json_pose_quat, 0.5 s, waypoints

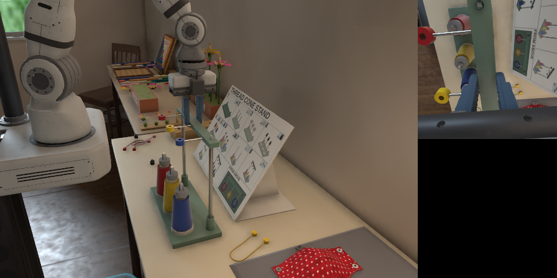R 386 -131 271, 0 -1 -100, 100 3 0, 23. Base. Camera 156 -894 576, 31 86 -41, 94 -34 1
{"arm": {"position": [0.386, -0.131, 0.271], "rotation": [0.003, 0.697, 0.717, -0.003], "gripper": 0.023}, "base": [0.000, 0.000, 0.000]}

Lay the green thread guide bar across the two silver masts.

{"arm": {"rotation": [0.003, 0.697, 0.717, -0.004], "gripper": 0.036}}
